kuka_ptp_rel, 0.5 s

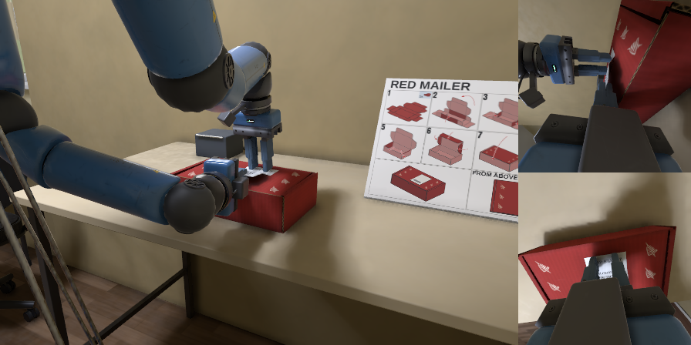R joints -38 33 65 -3 -89 17, 541 132 89, 14 5 -99, 35 -94 0, 26. L joints -52 -4 80 -86 -85 13, 453 96 92, 82 56 -9, -8 -3 -100, 0. Torso joints 706. Base. Camera 20 -483 325, 61 73 -30, 76 -64 0

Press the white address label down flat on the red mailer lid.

R: PTP_REL {A1 0.03, A2 0.08, A3 -0.12, A4 0.02, A5 0.02, A6 -0.03}
R: GRIP(26.4)
L: PTP_REL {A1 -0.08, A2 -0.03, A3 0.24, A4 0.06, A5 -0.09, A6 -0.22}
L: GRIP(22.3)
